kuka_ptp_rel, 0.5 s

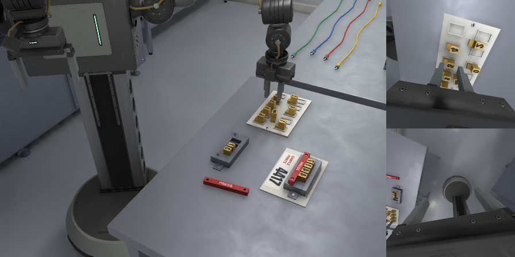R joints 143 -5 -116 90 -58 53 -172, 456 17 318, 0 0 -100, 0 -100 0, 110. L joints 23 121 -59 124 -48 7 70, 200 611 62, 0 0 -100, 57 82 0, 31. Torso joints 705. Camera 1259 333 779, -79 1 -62, 5 100 -5

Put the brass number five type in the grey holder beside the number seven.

R: PTP_REL {A1 0.02, A2 -0.09, A3 0.01, A4 -0.06, A5 -0.01, A6 0.04, A7 0.02}
L: PTP_REL {A1 0.08, A2 -0.07, A3 -0.29, A4 -0.42, A5 0.21, A6 0.29, A7 0.07}
